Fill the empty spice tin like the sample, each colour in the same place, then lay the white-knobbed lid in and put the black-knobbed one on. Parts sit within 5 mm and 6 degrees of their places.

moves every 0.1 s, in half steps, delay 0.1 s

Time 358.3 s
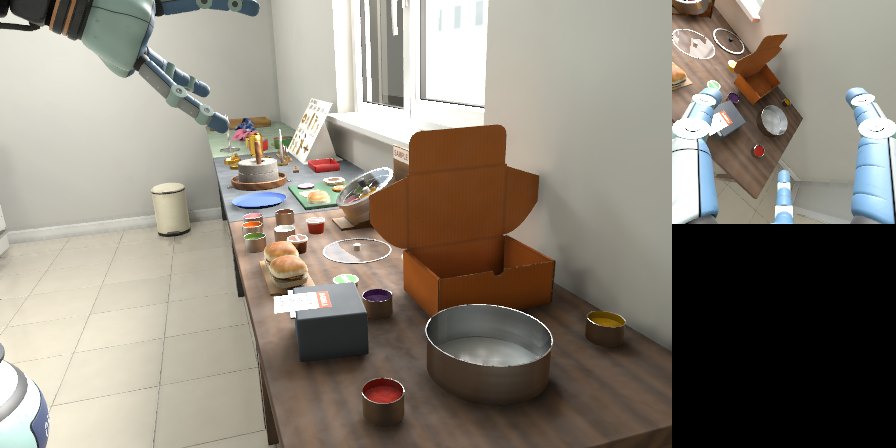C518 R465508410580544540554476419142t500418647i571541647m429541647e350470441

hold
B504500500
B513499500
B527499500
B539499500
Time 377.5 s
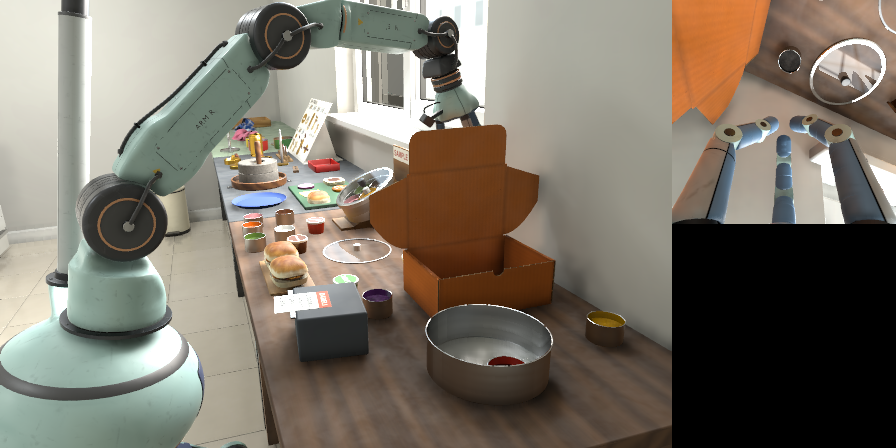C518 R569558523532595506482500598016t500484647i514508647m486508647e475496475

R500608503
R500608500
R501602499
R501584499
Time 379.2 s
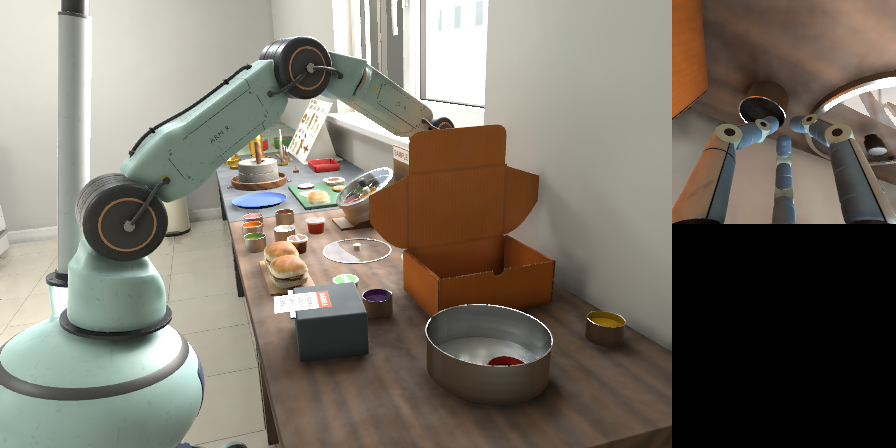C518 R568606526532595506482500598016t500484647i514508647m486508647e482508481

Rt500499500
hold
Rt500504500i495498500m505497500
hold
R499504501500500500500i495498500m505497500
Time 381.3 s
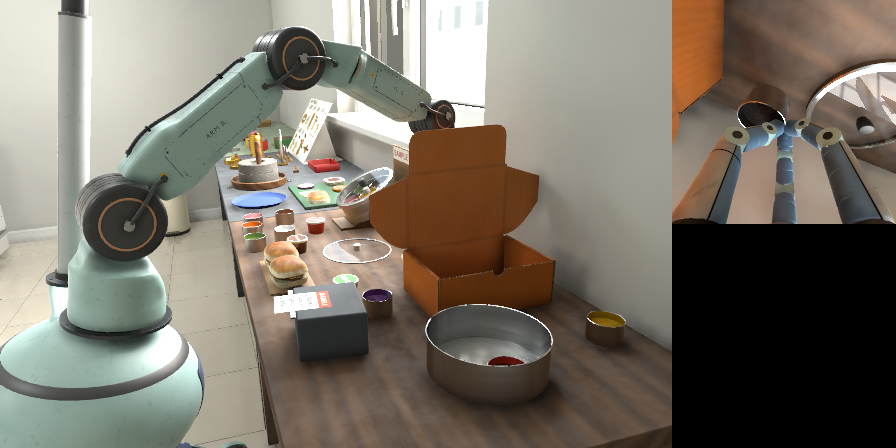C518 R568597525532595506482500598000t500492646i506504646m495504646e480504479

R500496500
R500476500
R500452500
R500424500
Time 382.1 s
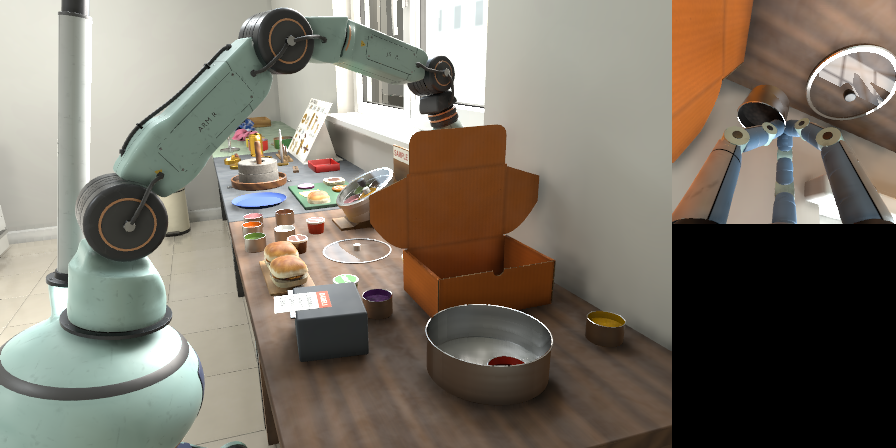C518 R568576525532594506482500598000t500492646i506504646m496504646e475497476

R467396490499506501500
R453406483500508500500
R440414478500510500500
R424426471499514501500
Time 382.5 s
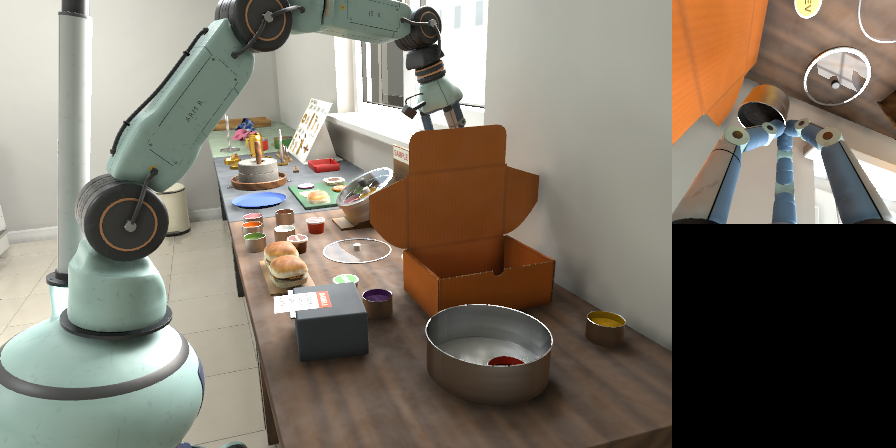C518 R559551522533594504487500599000t500492646i506504646m496504646e467488473

R411444467499516501500
R406466466499516501500
R402480462497518500500
R396492461499520501500
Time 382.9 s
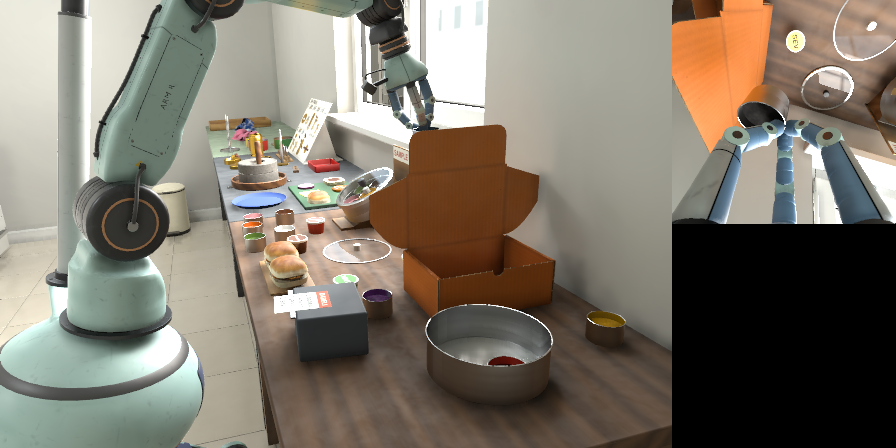C518 R540540515533594500499501600000t500492646i506504646m496504646e452476464

R395498460499520501500
R398502457497520503500
R402502450497520503500
R423502435499522501500
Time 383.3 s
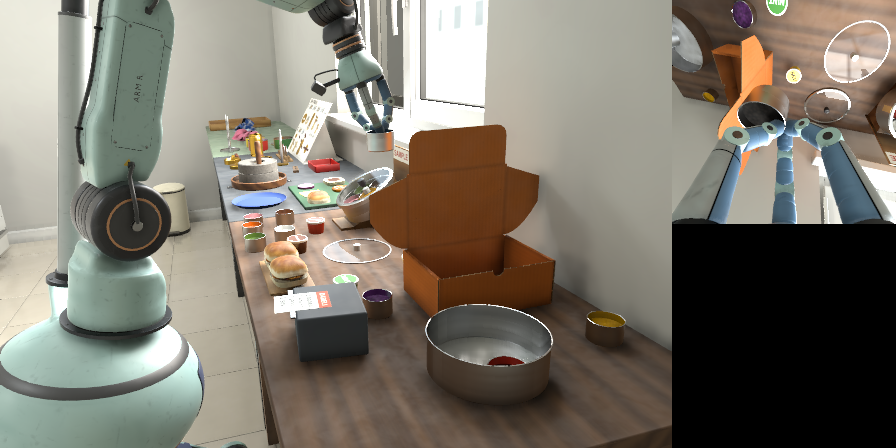C518 R518539505533594494514501599000t500492646i506504646m496504646e435468453

R444502413499524501500
R482502401497524503500
R515500396497524503500
R537500400499522501500
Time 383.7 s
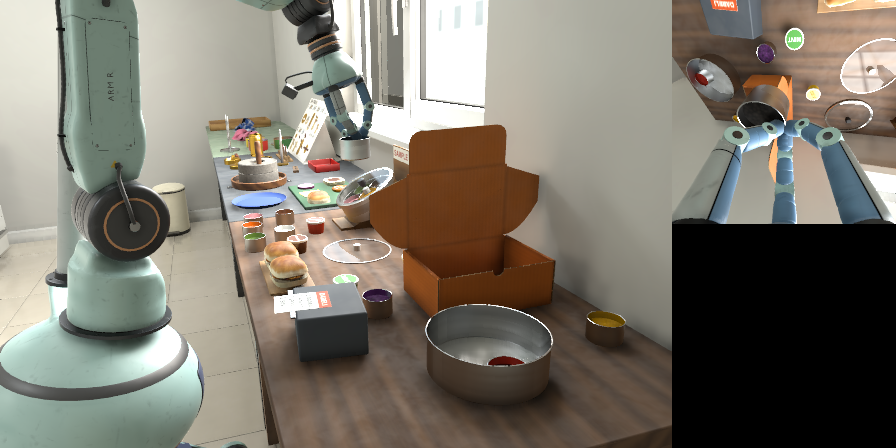C518 R509539486531594488531502595000t500492646i506504646m496504646e422465442

R547500399499520501500
R547500399499518501500
R550500399497518500500
R550502399497518500500
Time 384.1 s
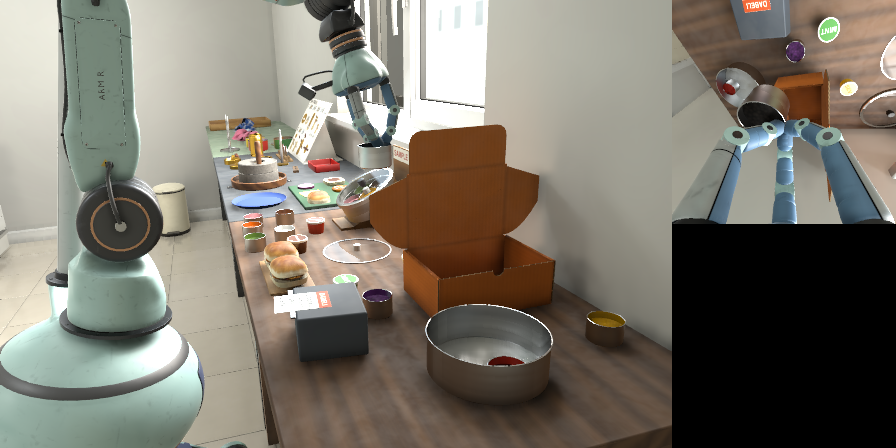C518 R518539464528595484544503590000t500492646i506504646m496504646e420465445

R550504399497518500500
R550508399497518500500
R550516399497518500500
R551526401497518500500
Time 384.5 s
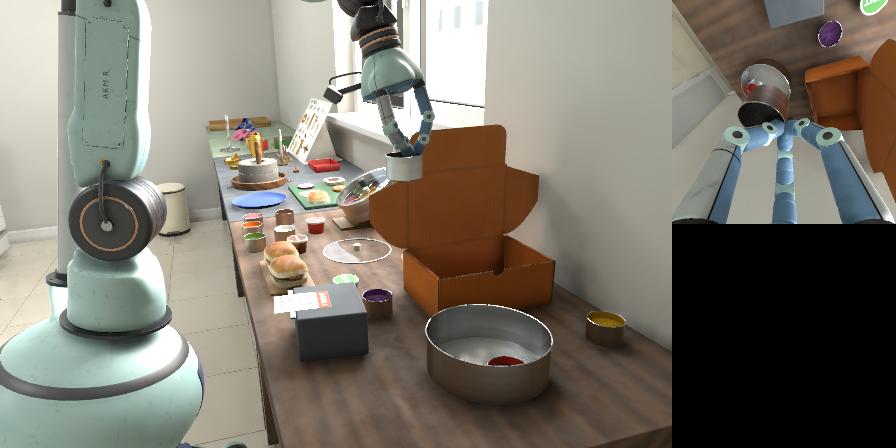C518 R527540445525595480554504584000t500492646i506504646m496504646e426465448

R550536402497518500500
R546550411497516500500
R540564419497516500500
R535580431499514499500
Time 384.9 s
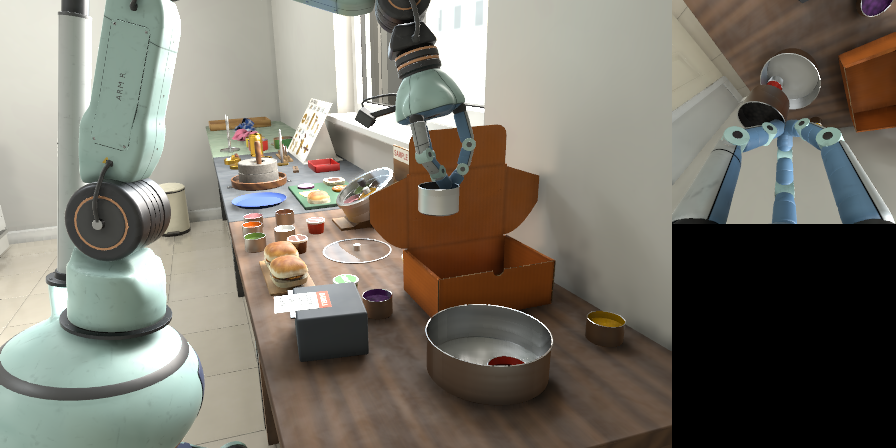C518 R538549422521595476566505575000t500492646i506504646m496504646e439468448

R529594442499510499500
R522604459497506500500
R514608474497504500500
R509608486
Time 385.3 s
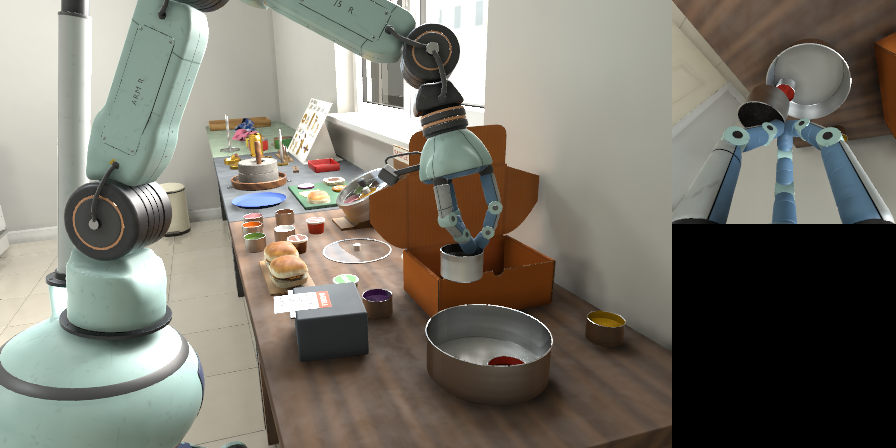C518 R543570411519595473571505570000t500492646i506504646m496504646e452473444

R503596495
R501576499
R500548500
R499524501t500515491i481489486m519488485
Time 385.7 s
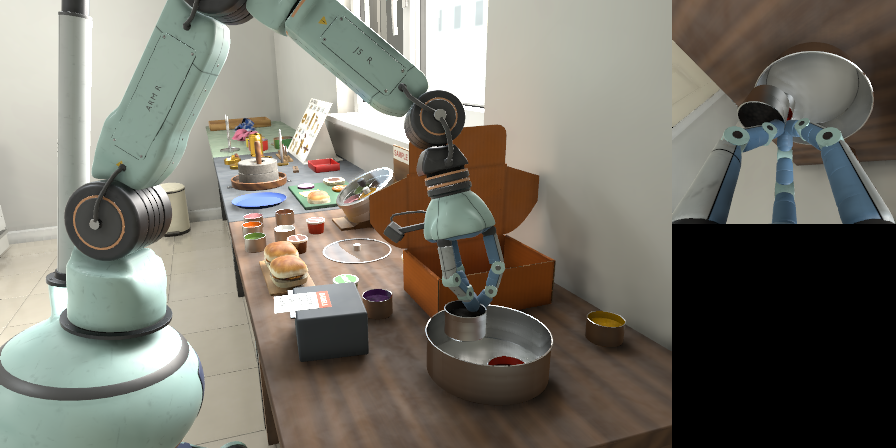C518 R544588410519594473571506570000t500492646i506504646m496504646e462478443

R500506500t500512493i484491489m516490489
hold
hold
R501510501504500502500
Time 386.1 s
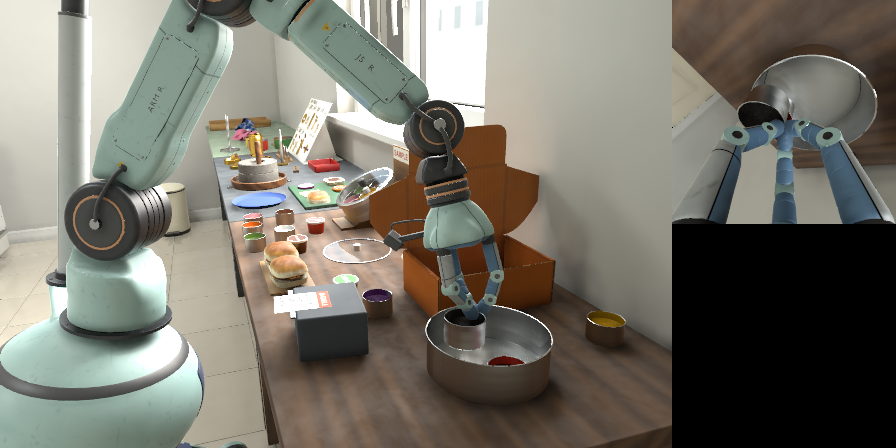C518 R544590410519594473571505570000t500492646i506504646m495504646e464478442

R503522503507500502500
R501530501506500500500
R501532501
R500530500
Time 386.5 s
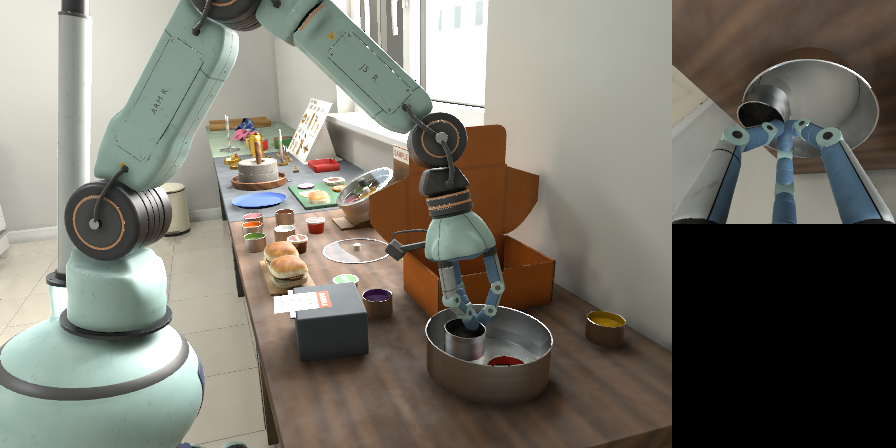C518 R544595411519595476571503570000t500492646i506504646m495504646e466480441

R500532500
R500534500
R500536500
R499528499
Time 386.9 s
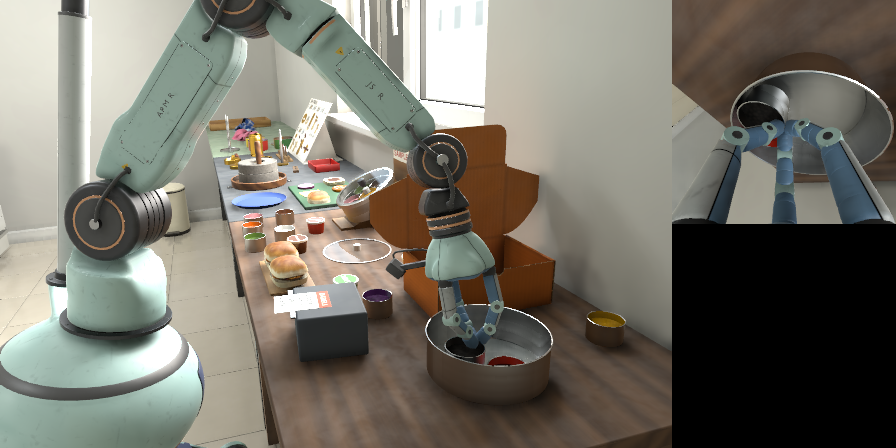C518 R544601411519595476571503570000t500492646i506504646m495504646e470483441

R499520496
R500510497
hold
hold
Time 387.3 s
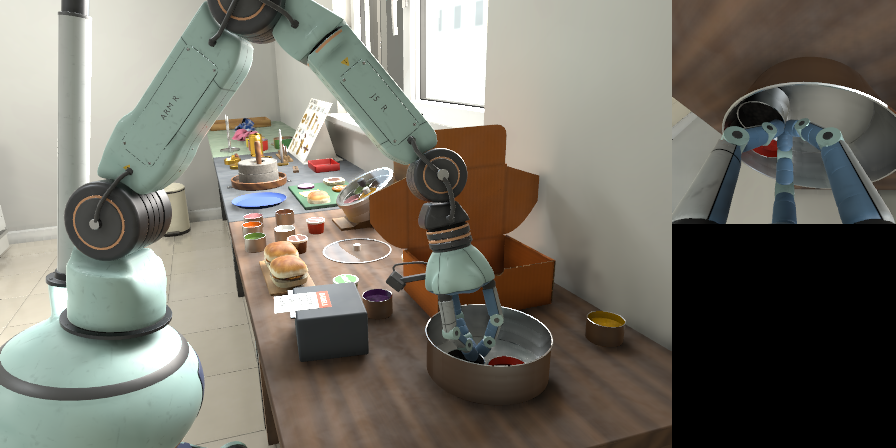C518 R544606410519595477571503570000t500492646i506504646m495504646e473485440

hold
R499502499
R499506496t500509495i488493492m512492492
Rt500503499i496498498m504497498
Rt500499500i501501500m499501500
Rt500497500i502502500m497502500
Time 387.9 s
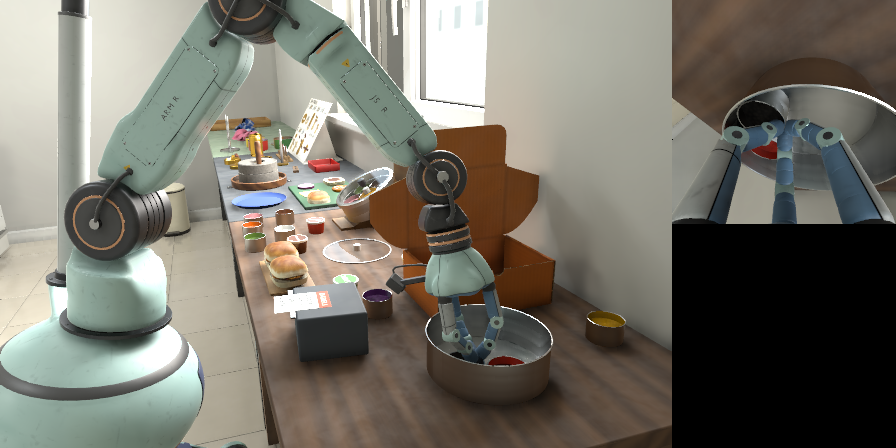C518 R544607410519595477571503570000t500492646i507504646m495504646e473485440

Rt500497500i503501500
hold
Rt500498500
Rm499500500
hold
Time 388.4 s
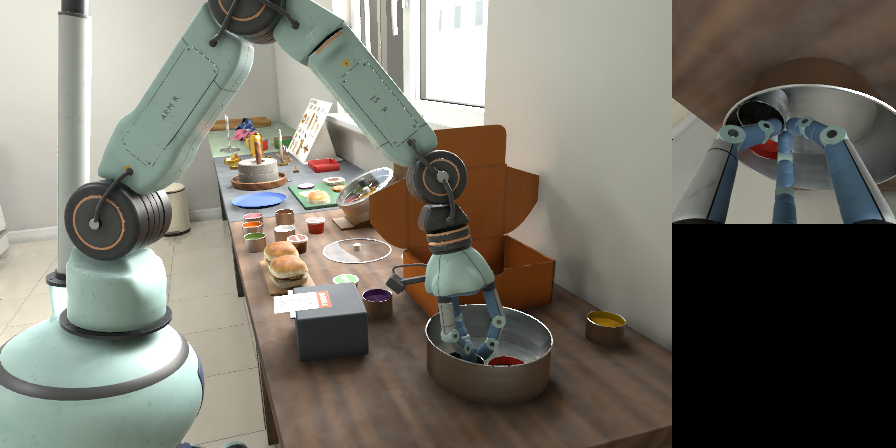C518 R544607410519595476571503570006t500488646i510505646m492506646e473485440

R499496499
R499488499
R499470501t500501500i500501500m498501500
R499450501t500500501i501501500m497501500
R495426507503500500500
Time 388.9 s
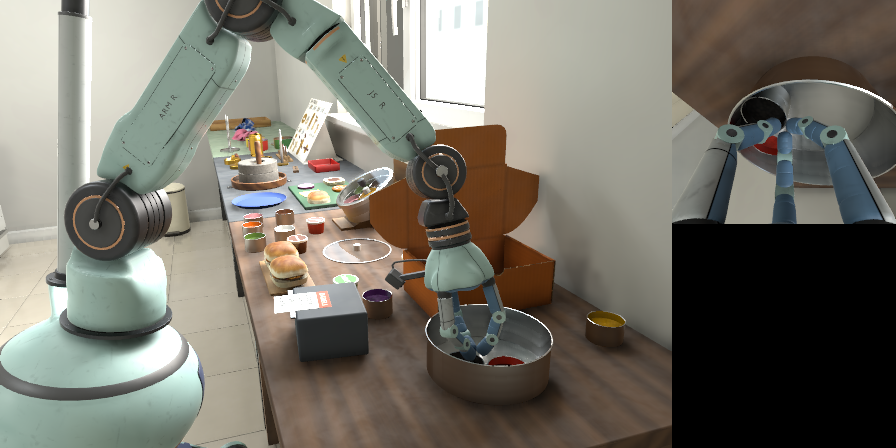C518 R544604410519595476571503570007t500487646i510506646m492506646e471483440

R489410515504500499500t500499500
R471422539509500495500
R455442564516498491500m499500500
R444470579519498488500i501500500
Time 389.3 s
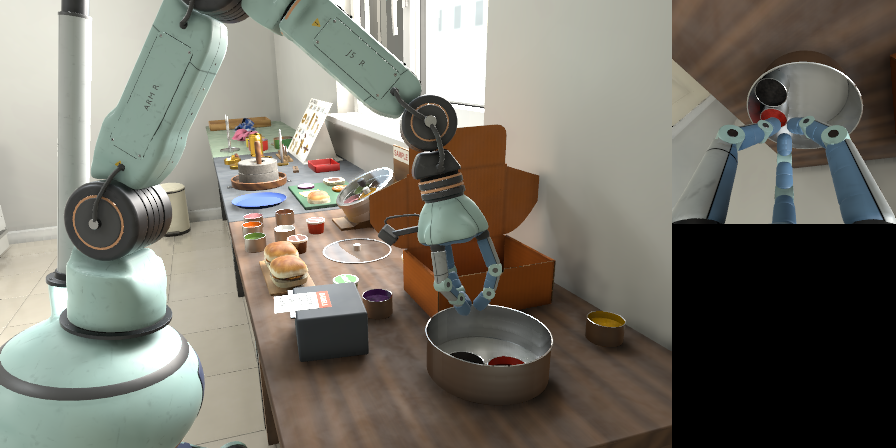C518 R542589412520596479571501570009t500487647i511506646m489507646e459476443

R440490586521498487500
R440500589520498490500
R438502590519498494500t500499500i501501500
R438502590516498497500
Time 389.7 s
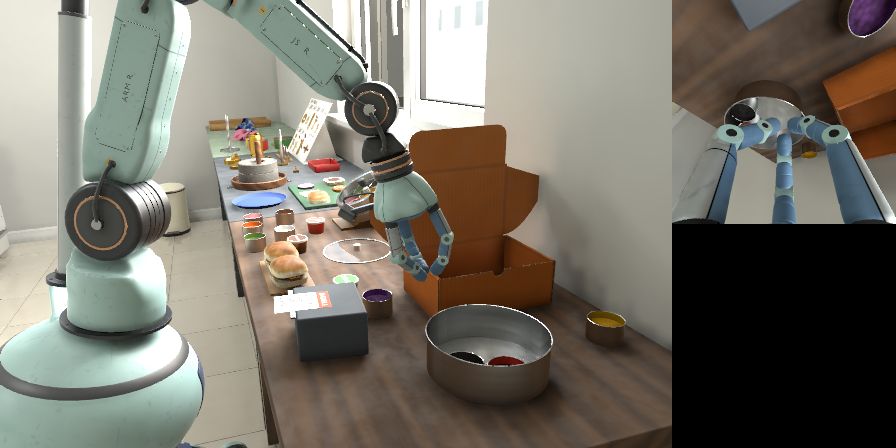C518 R528583432529595494570483570010t500487646i512506646m488507646e442469447

R440502589514498498500
R438502590514500501500
R440500589513500502500m499500500
R438500590511498503500
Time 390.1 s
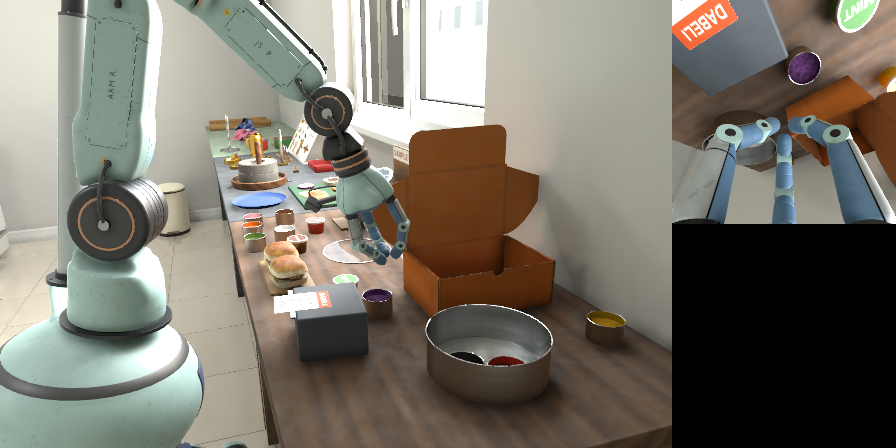C518 R515583451531595503569475568012t500486646i512507646m488507646e430466449

R440502589511498503500
R442502592511500503500
R445500592511500503500t500499500
R448500595510498505500
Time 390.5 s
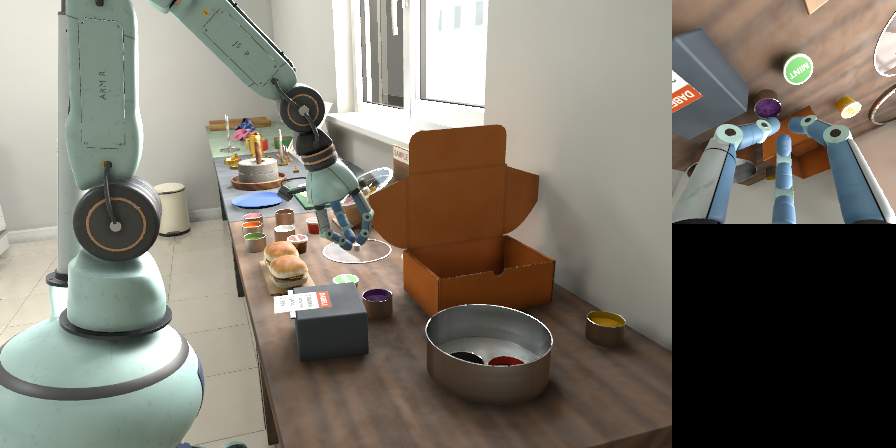C518 R503583468530595510569471567012t500486646i513507646m488507646e421465446

R452502596511498506500
R459502598511500506500
R461500604508500506500i501500500m499501500
R466500606508500506500
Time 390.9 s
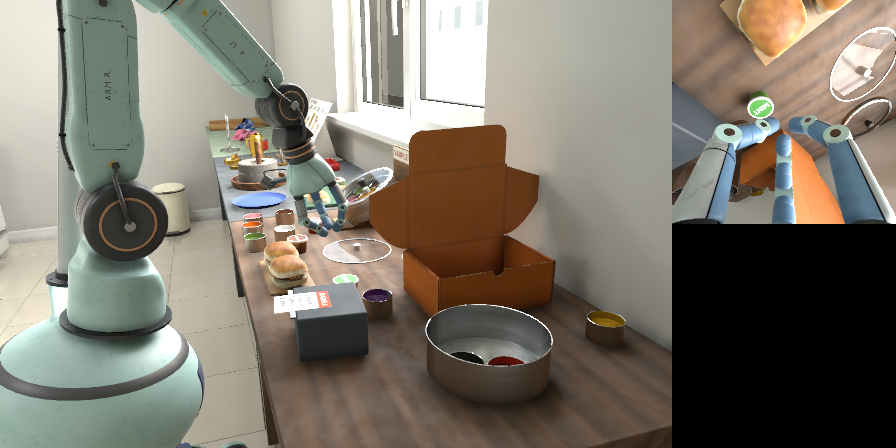C518 R491583491527595517570468564013t500485646i513507646m487507646e422465443

R471500606508500506500
R472502607509498508500
R471502609508498509500t500499500i500501500
R472502607508500509500
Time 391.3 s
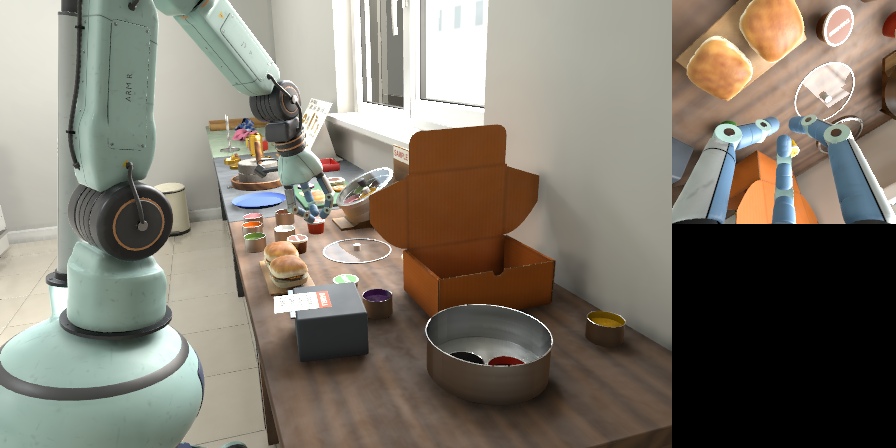C518 R484583514523595522571469563014t500485646i513507646m487508646e429466448

R472502607506500510500
R472502607506498516500
R474500606504498520500i501500500
R474500609503498524500
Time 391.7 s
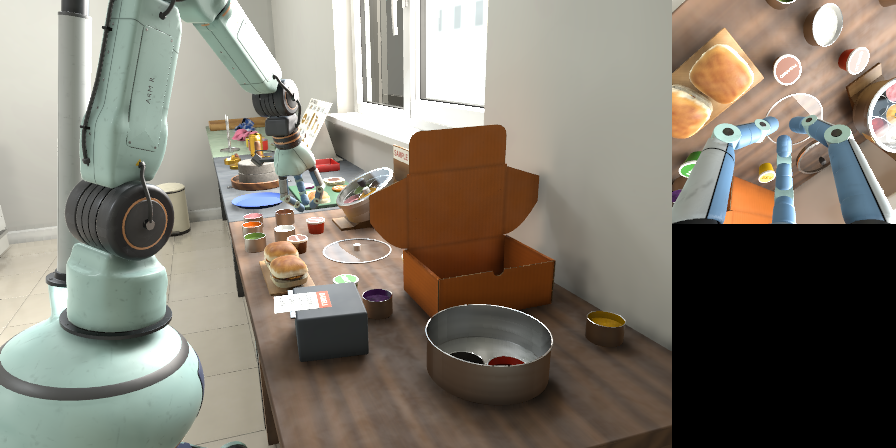C518 R478583536515596525573472562015t500484646i513508646m487508646e436469460

R474502609501496528500
R474508606501496534500
R477520601501496534500
R483546580501496528500
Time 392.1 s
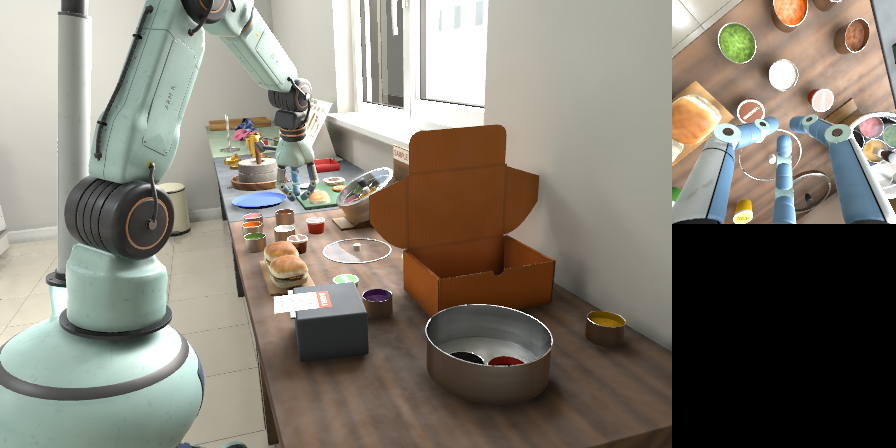C518 R471583559494597525576488563015t500484646i514508646m487508646e444477476

R488568556500498521500
R495566531
R499550511
R500526500
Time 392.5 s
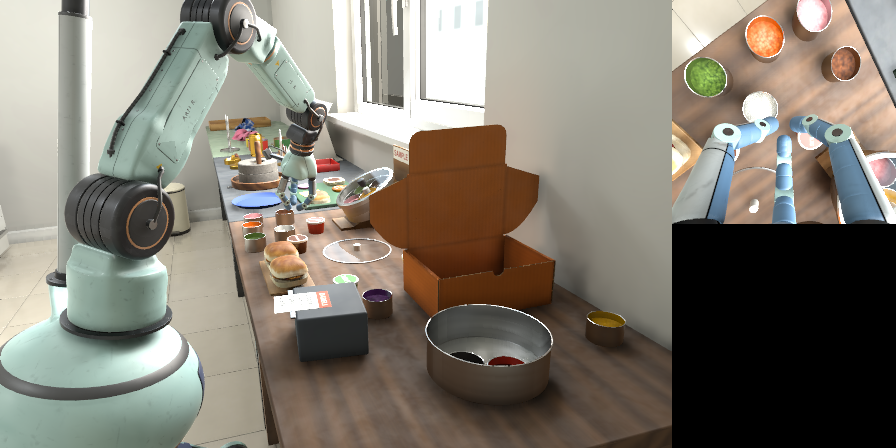C518 R468595572479595524576500565015t500484646i514508646m487508646e450488490

hold
hold
hold
R497522497
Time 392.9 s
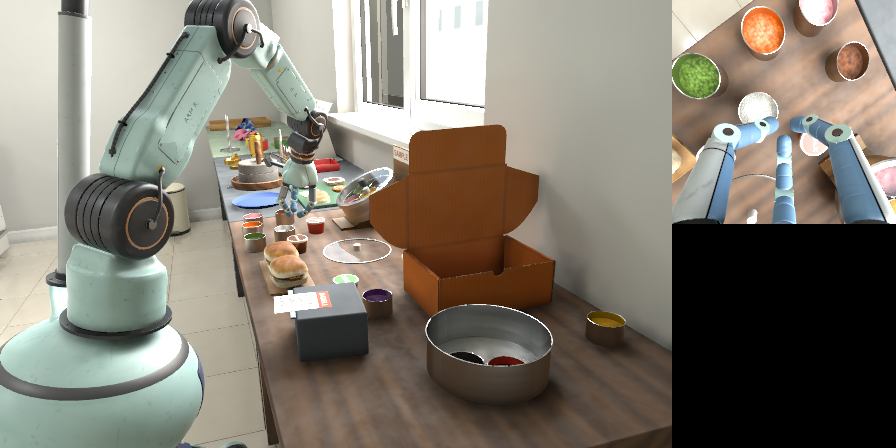C518 R468598572479595525576500565015t500484646i514508646m487508646e451489491

R493542495
R495548497
R497540497
R499524499
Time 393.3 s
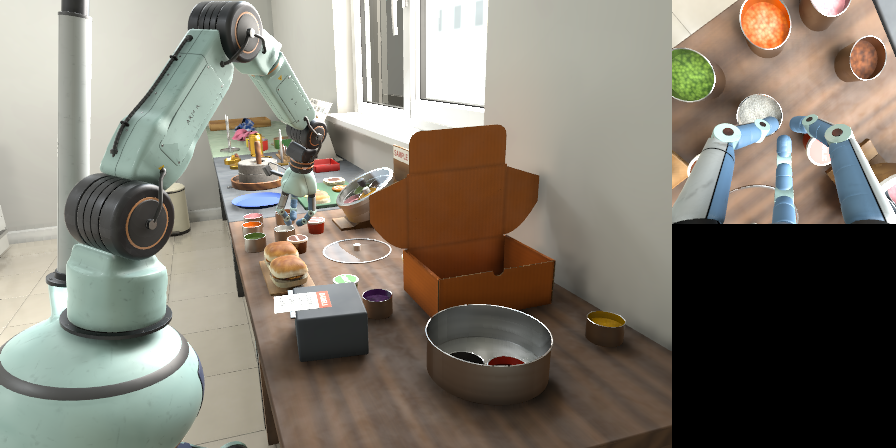C518 R467605571479595525576500565015t500484646i514508646m487508646e452491494

R500506500
Rt500504501i496498500m504498500
hold
Ri496498500m504498500
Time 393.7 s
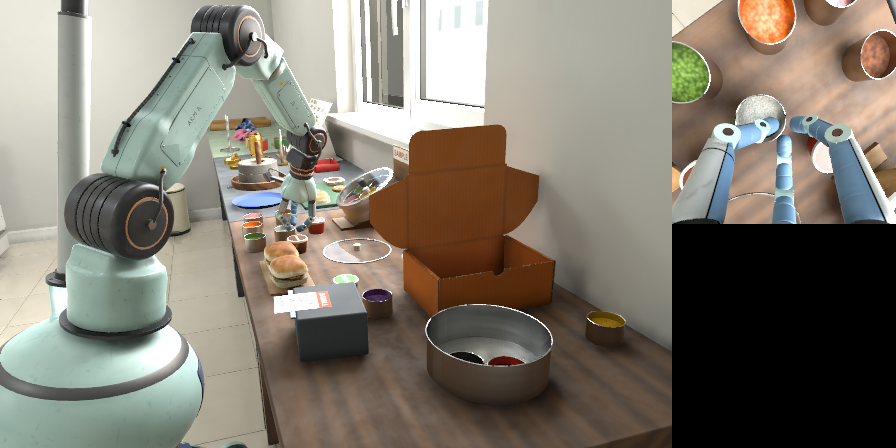C518 R467608571479595525576500565014t500485646i514508647m487508646e453492494

Rt500505500i496497500m504497500
Rt500505500i496497500m504498500
Rt500505500i496497500m504497500
Rt500501499i498499499m501499499
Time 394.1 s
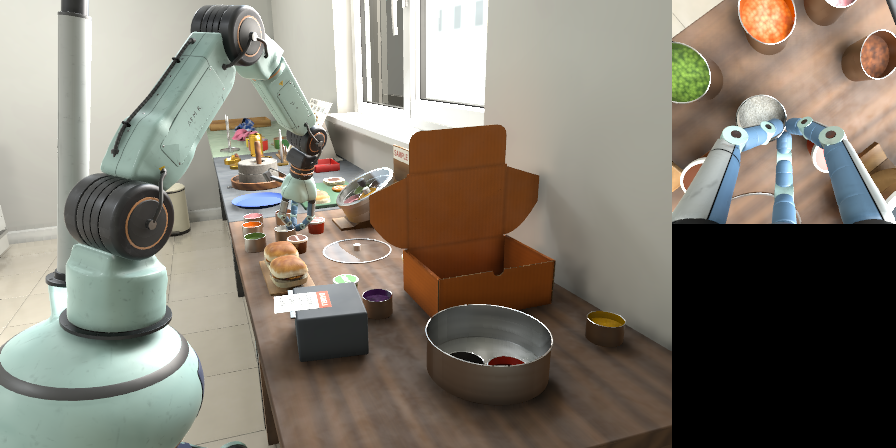C518 R467607571479595525576500565004t500491647i509505647m491505647e453492494

Rt500507496i490494494m509494494
Rt500514491i482489486m518489486
Rt500519488i477486482m522486482
R500500500t500518489m520487484
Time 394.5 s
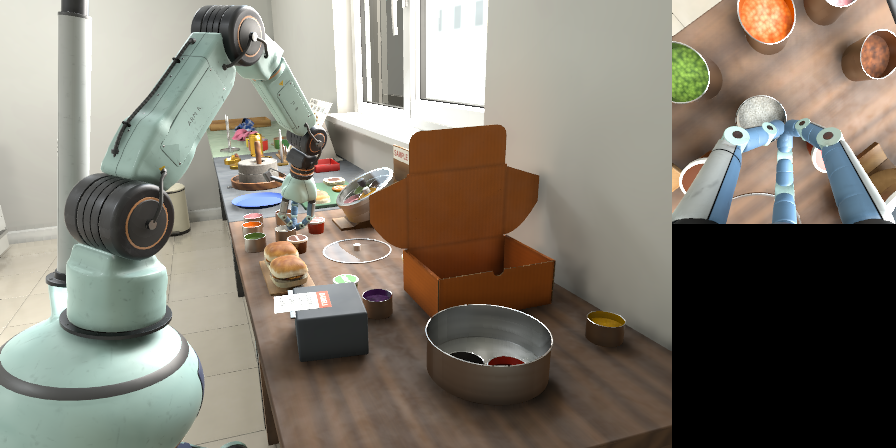C518 R467608571479595525576500565000t500492646i506504646m495504645e453492494

R500478500t500517490i479487484m519487485
R500454500t500514492i482488487m516488488
R500446500t500512493i486491490m514491490
R500450500t500513493i485490489m515490489
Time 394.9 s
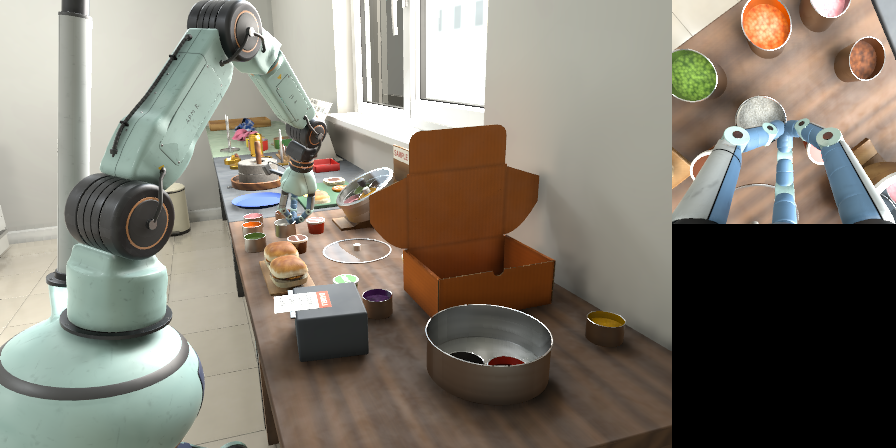C518 R467601571479595525576500564000t500492646i506504646m495504645e452490493

R500472500t500515491i483489487m517489487
Rt500517490i481488485m519488485
R500500500t500518489i480487484m520487484
hold
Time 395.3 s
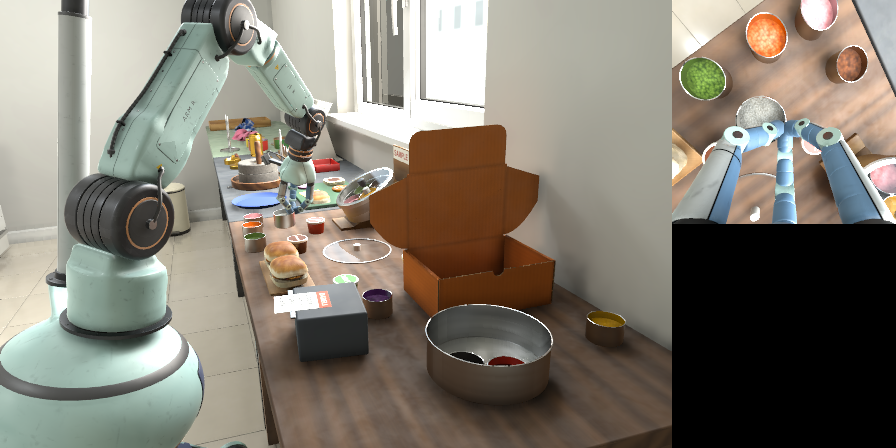C518 R467597571479595525576500564000t500493646i506504645m495504645e450488490

R500496500
R500476500
R500452497500498500500
R501426483500494500500
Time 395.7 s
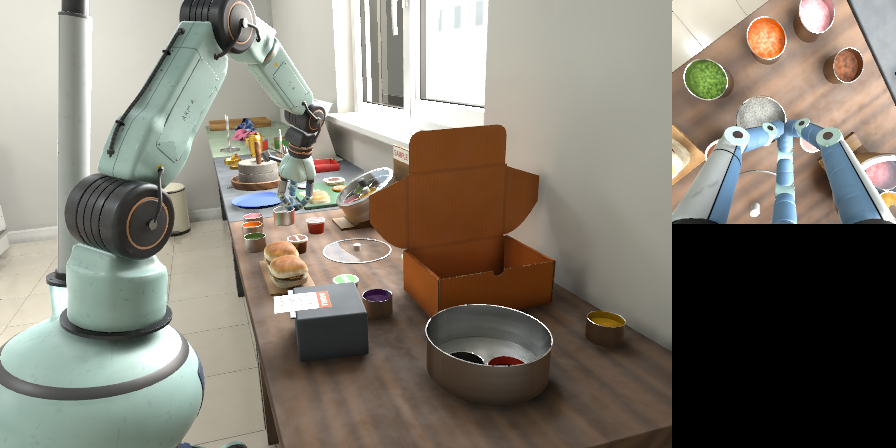C518 R467593571479595525576500565000t500493646i506504645m495504645e450487489

R502414466500490503500
R505424439500482503500
R506448417499474501500
R509470401499468501500
